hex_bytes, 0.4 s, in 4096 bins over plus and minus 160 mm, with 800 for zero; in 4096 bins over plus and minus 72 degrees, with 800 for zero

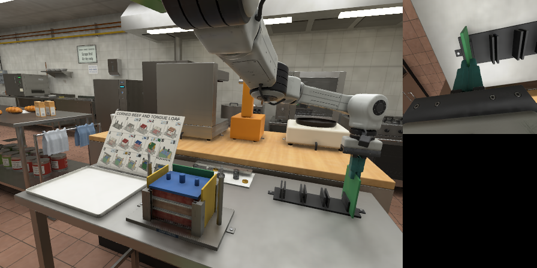R 510 268 633, 0 100 -1, -92 0 39, 4. Base. Camera 400, 1 22 98, 100 -3 0

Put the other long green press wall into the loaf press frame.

80D7FA7C0800800800FF8800800800
